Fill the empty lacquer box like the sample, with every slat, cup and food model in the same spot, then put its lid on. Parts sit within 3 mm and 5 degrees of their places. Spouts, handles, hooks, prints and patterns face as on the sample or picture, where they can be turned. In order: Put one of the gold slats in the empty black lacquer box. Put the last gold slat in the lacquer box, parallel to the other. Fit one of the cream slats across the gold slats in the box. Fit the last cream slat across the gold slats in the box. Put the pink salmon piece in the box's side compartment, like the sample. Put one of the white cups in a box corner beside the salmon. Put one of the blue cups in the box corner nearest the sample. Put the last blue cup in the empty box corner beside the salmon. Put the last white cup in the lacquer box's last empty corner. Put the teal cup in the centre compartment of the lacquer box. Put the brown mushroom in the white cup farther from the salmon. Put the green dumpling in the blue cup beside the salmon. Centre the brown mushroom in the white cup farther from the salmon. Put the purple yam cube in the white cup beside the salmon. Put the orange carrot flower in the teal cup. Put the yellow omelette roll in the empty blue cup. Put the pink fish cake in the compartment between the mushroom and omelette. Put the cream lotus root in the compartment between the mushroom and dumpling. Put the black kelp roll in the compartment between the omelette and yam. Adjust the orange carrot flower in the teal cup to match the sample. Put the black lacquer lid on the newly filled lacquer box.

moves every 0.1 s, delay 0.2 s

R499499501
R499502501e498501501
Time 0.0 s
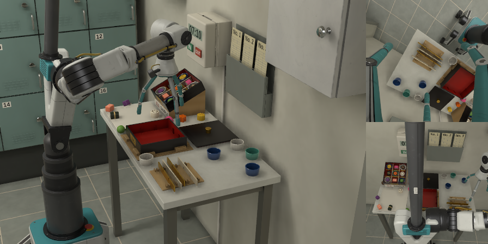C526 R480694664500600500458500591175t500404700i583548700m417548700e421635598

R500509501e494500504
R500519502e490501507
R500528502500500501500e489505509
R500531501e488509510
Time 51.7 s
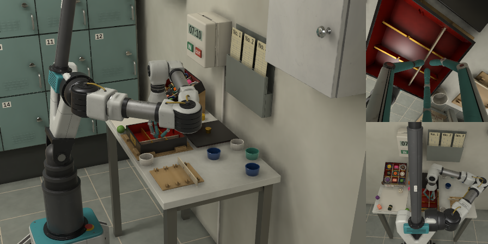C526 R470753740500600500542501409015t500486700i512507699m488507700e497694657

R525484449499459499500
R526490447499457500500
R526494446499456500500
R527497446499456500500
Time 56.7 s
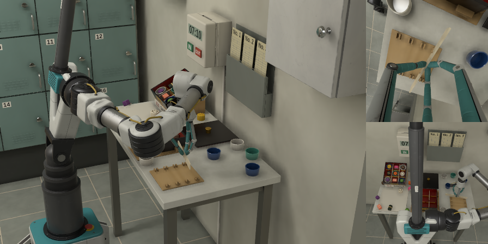C526 R494746695499600499599501513000t500493698i504504699m496504699e468690613

R466490566499543501500e546499556
R465492567499543501500e544498561
R465493567498544501500e541495564
R465494567498544501500
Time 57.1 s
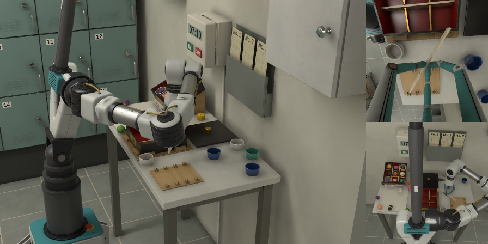C526 R484742716498600498594502467000t500493698i504504699m496504699e484690631

R465494567498544501500
R465494567498543501500
R466496566498542501500
R468501563498536501500
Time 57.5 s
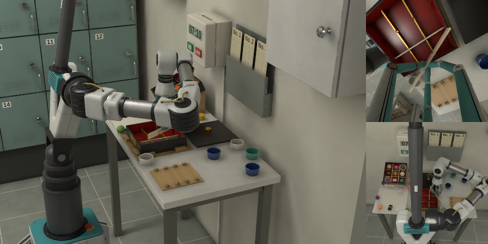C526 R475741734496600497573501432000t500493698i504504699m496504699e494688649

R471507556499529500500e510497560
R479514539500518500500
R487516522500510500500
R494513508
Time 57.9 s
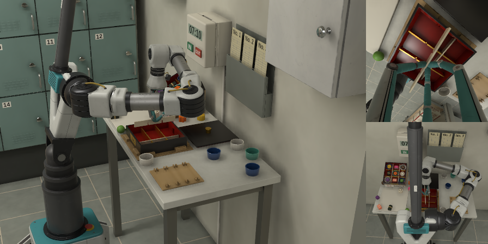C526 R465742754494600497542500409000t500493698i504504699m496504699e500686673

hold
hold
hold
hold
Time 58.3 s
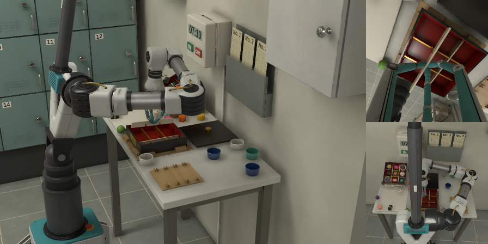C526 R463746758493600497537500407000t500493698i504504699m497504699e501687679

R498502501
R498504501500500499500
R498506502
R499506501
R500507501
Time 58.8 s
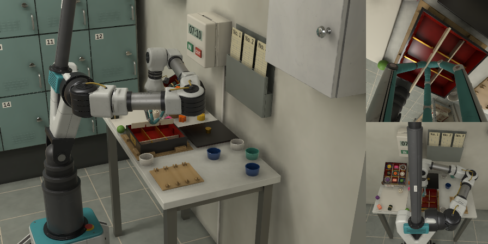C526 R463747758494600497537500407000t500493698i504504699m496504699e501688679

R501506501
R500506501500500498500
R498505501501500497500
R497506500501500495500
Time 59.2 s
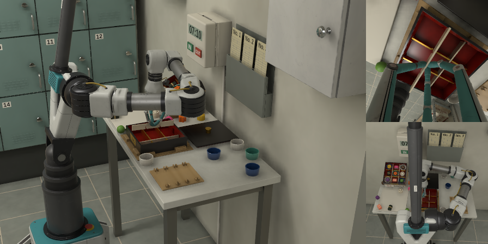C526 R463749758494600497537500407000t500493698i504504699m497504699e501689679

R497507500502500495500
R497510500
R497512500501500497500
R498515500
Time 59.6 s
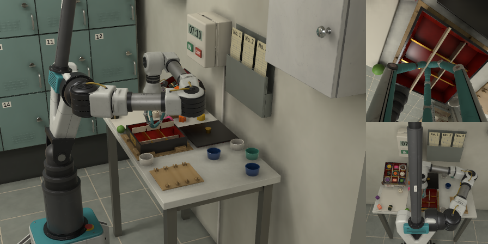C526 R463752758499600499537499407000t500493698i504504699m497504699e501689679

R498516500
R498516500
R498515500
R499512500
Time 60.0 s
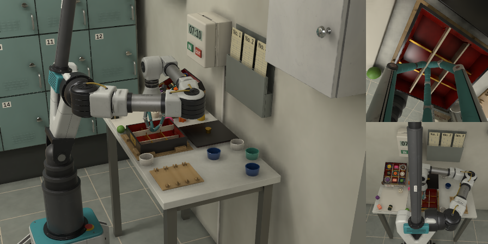C526 R463757758501600499537499407000t500493698i504504699m496504699e501691679

R499508500
R499504500
R499502501
R499501501
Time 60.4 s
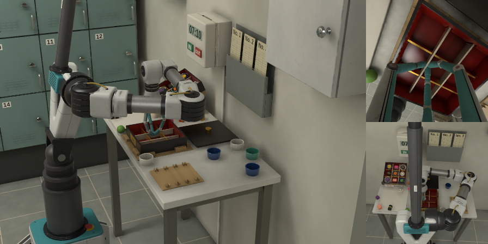C526 R463761758500600499537499407000t500493698i504504699m497504699e501694679

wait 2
Rt500512495i485491493m515490493
Rt500499500i500500501m500500501
Ri501500500m499500500
Rt500499500i501500500m499500500
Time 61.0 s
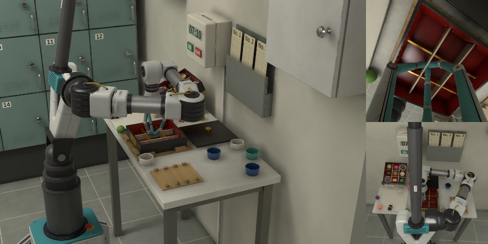C526 R463761758501600499537499407001t500492699i504505699m496505699e501694679

Rt500499500i501500499m499500499
Rt500498499i502501499m498501499
Rt500495500i506502500m494503500
Rt500495500m494502500
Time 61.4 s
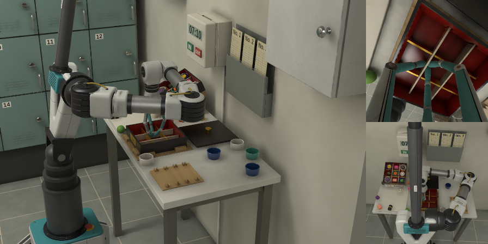C526 R463761758501600499537499407005t500490699i506506699m494506699e501694679

Rt500498501
hold
hold
hold
R499494500m500499500
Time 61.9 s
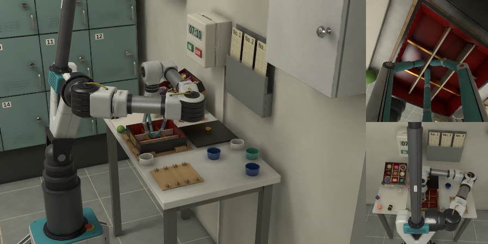C526 R463761758501600499537499407015t500486699i512508699m488508699e501694679

R499489500
R498482501
R496475504500499500500
R489467514500496501500
R480462525501493502500
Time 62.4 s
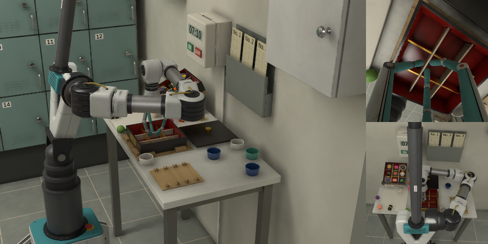C526 R463759758501600499537499407015t500486699i512508699m488507699e501693679

R470466538501489503500e499482545
R463473549502485503500
R458483555503483503500
R456490559503482504500
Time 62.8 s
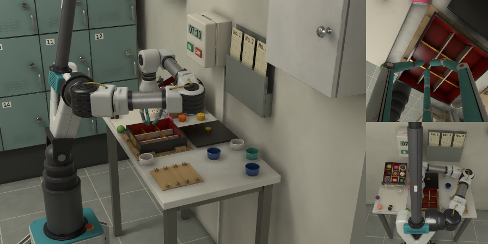C526 R458748764499600500543500410015t500486699i512508699m488507699e501688687

R455495559503481504500
R454496559504481504500
R454497559504481504500
R454497559505481504500
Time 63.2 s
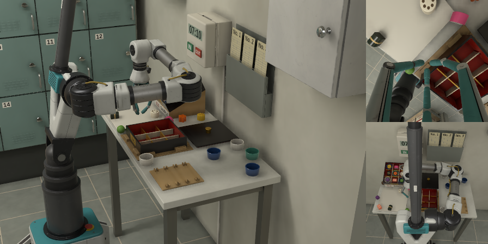C526 R445744782495600502559504420015t500486699i512508699m488507699e498686709

R455497559505481503500
R455497559505482503500
R455497559505482503500
R455499559505482503500
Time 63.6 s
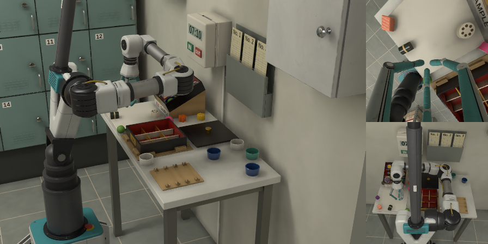C526 R431743801490599504575510434015t500486699i512508699m488507699e491687729

R458503556505484503500
R462508550504488502500
R472513535503493501500
R483515521
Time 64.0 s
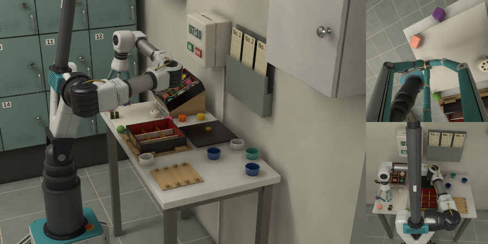C526 R415743822485599506586516452015t500486699i512508699m488507699e477688749

R492512509
hold
R498502500501499500500
hold
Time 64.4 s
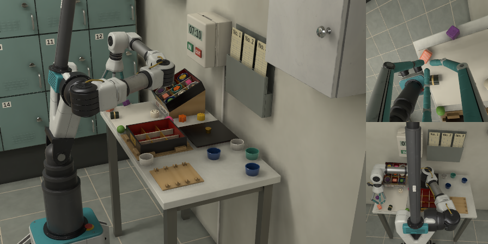C526 R410748830484598507588517456015t500486699i512508699m488507699e473690753

hold
hold
hold
hold
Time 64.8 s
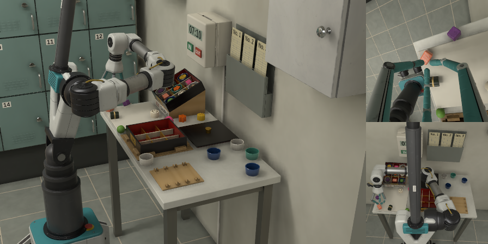C526 R410748830484598508589518457015t500486699i512508699m488507699e473690753

hold
R499499499
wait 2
Rt500488500i500499500m501500500
hold
Rt500487500
Rt500486500
hold
